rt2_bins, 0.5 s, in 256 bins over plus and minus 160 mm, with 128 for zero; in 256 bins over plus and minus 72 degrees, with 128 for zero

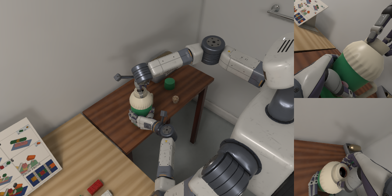R 620 28 226, 0 -1 -100, 75 -66 1, 51, tips 9 14 124, 24 80 126, 4 81 126, -13 73 122, -27 86 110. L 614 29 85, 77 -58 -25, -60 -80 -2, 96, tips 18 13 123, 23 -109 122, 6 -108 125, -10 -107 121, -28 -102 104. Base. Camera 7 562 1010, 51 -48 -72, -71 -71 -3

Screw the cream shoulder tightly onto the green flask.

0 128 128 128 128 128 116 159 130 128 128 128 128 128 128 128 128 128 128 128 128 128 128 128 128 128 128 128 128 13 128 128 128 128 128 128 128 128 128 128 128 128 128 128 128 128 128 128
